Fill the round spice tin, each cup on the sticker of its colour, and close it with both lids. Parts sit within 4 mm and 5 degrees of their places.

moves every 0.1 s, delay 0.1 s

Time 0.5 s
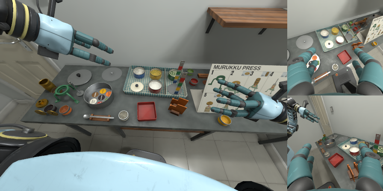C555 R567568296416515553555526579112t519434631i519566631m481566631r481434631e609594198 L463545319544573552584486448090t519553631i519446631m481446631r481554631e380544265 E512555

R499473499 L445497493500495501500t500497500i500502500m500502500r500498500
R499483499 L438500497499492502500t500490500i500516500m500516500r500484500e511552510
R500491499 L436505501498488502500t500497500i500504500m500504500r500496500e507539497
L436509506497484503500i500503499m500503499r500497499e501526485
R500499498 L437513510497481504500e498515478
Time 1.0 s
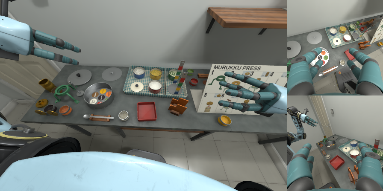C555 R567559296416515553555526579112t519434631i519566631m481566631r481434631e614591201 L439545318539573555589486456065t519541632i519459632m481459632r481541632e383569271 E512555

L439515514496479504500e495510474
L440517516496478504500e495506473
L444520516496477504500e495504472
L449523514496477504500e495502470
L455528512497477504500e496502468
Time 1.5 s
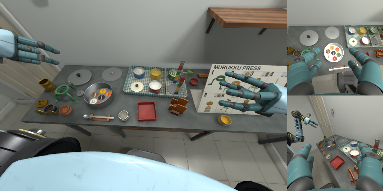C555 R567559295416515553555526579112t519434631i519566631m481566631r481434631e614591201 L414552325519578560598488485068t519542631i519458631m481458631r481542631e382575261 E512555

L460532509497477503500e499504471
L466536507496477503500e499504471
L471539505496477502500e501505475
L475542504496477502500
L478543503496477502500
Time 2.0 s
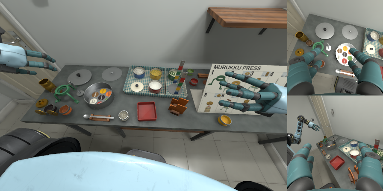C555 R567559295416515553555526579112t519434631i519566631m481566631r481434631e614591202 L398567329497582557598491519068t519542631i519457631m481457631r481543631e381576249 E512555

L479544503496477501500
L480545502496477501500
L480546502496477500500
L481546501496478500500
L483546499496478500500
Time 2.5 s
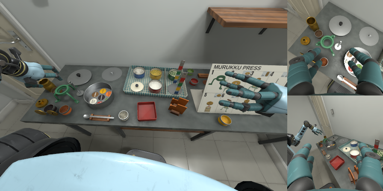C555 R567559295416515553555526579112t519434631i519566631m481566631r481434631e614591202 L388586330478585548586494551068t519542631i519457631m481457631r481543631e383579242 E512555

L486546495496478500500
L490547491496478499500
L493547486496477498500
L498548481496477498500
L502549475496478498500
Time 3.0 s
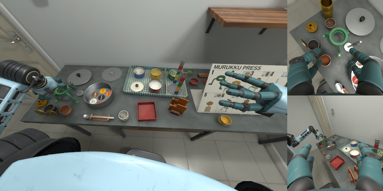C555 R567559295416515553555526579112t519434631i519566631m481566631r481434631e614591202 L383607327466588532565497576068t519542631i519457631m481457631r481543631e384581239 E512555

L505547473497479498500
L507542473497481498500
L506533477498485498500
L505523483498490498500
L503514490499494499500
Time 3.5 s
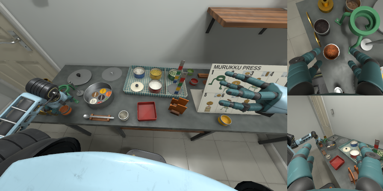C555 R567559295416515553555526579112t519434631i519566631m481566631r481434631e614591202 L384625316461590518541499591068t519542631i519457631m481457631r481543631e387584234 E512555

hold
hold
hold
L500500499
L499504498
L499509498
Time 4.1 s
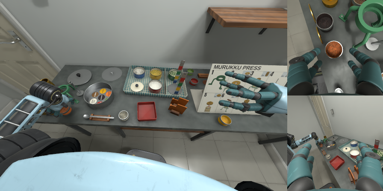C555 R567559295416515553555526579112t519434631i519566631m481566631r481434631e614591202 L385628315461591516537500593068t519542631i519457631m481457631r481543631e387585232 E512555

L498517497
L498523497499500500500
L499523498
L500518499
L500511499
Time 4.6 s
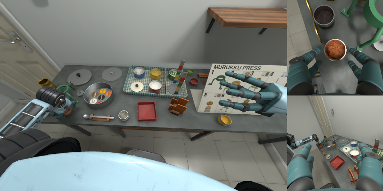C555 R567559295416515553555526579112t519434631i519566631m481566631r481434631e614591202 L384635314461591515537501593068t519542631i519457631m481457631r481543631e388586231 E512555

hold
L500501499
Lt500495499i500506500m500506500r500494500
Lt500489499i500512500m500512500r500488500
Lt500488500i500513500m500513500r500487500
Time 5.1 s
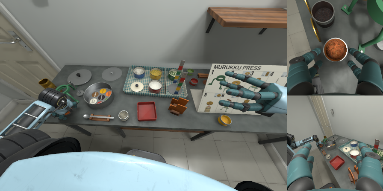C555 R567559295416515553555526579112t519434631i519566631m481566631r481434631e614591202 L384637314461591515537501593063t519539631i519460631m481460631r481540631e388586231 E512555

Lt500498500i500503500m500503500r500497500
Lt500497499i500507499m500506499r500494499
Lt500492499i500514498m500511498r500489498
Lt500489498i500517497m500514497r500486497
hold
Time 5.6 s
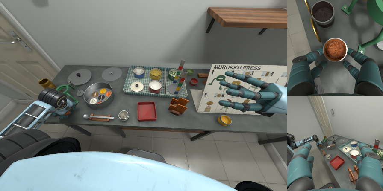C555 R567559295416515553555526579112t519434631i519566631m481566631r481434631e614591202 L384637314461591515537501593051t519534631i519466631m481474630r481526630e388586231 E512555

Lt500486498i500520496m500510498r500490498
Lt500486498
Li500521496
hold
hold
Le505506498
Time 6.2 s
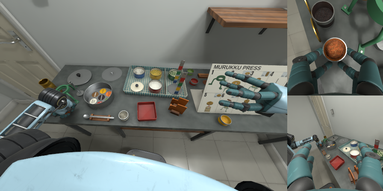C555 R567559295416515553555526579112t519434631i519566631m481566631r481434631e614591202 L384637314461591515537501593050t519532631i519466631m481486627r481514627e388586231 E512555

Le515521497
Lt500488498i500520496m500499500r500501500e527535496
L500499500e535543498
Li500519496m500498500r500502500e540543501
Li500520496e537537503
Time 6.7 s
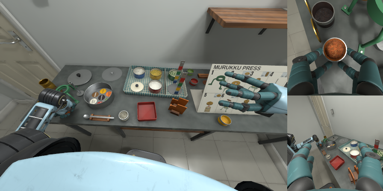C555 R567559295416515553555526579112t519434631i519566631m481566631r481434631e614591202 L384638314461591515538500593050t519532631i519466631m481485628r481515628e395596230 E512555

Li500521496m500501500r500499500
Lt500487498m500501500r500499500
hold
hold
L500495499
L500489499500501500500e492493499
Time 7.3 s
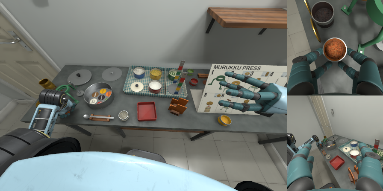C555 R567559295416515553555526579112t519434631i519566631m481566631r481434631e614591201 L384638314461591515537500593050t519532631i519466631m481485627r481515627e405605231 E512555

L500483499501506500500e485486496
L501479500501512500500e479478492
L503477500500518500500e475472489
R500499499 L505475501500521500500e474468489
L507476503500523500500t500488498i500520496m500499500r500501500e480473491
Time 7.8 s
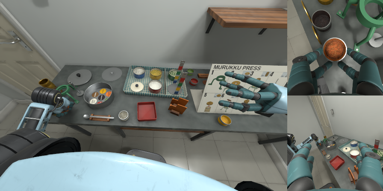C555 R567559295416515553555526579112t519434631i519566631m481566631r481434631e614591201 L385631314463591520548500588050t519532631i519466631m481485627r481515627e398599229 E512555

L509478505500524500500
L511480507500524500500
L513483508500524500500
L516486509500523500500e498497502
L518489511500523500500e499500504
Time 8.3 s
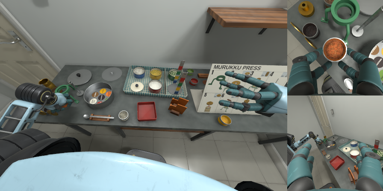C555 R567559296416515553555526579112t519434631i519566631m481566631r481434631e614591202 L389622317472591532575500566050t519532631i519466631m481485628r481515628e392590226 E512555

L520491513500523500500e497500507
L522493514500524500500
L524496515500524500500
L525498516501524499500
L526499517501524499500
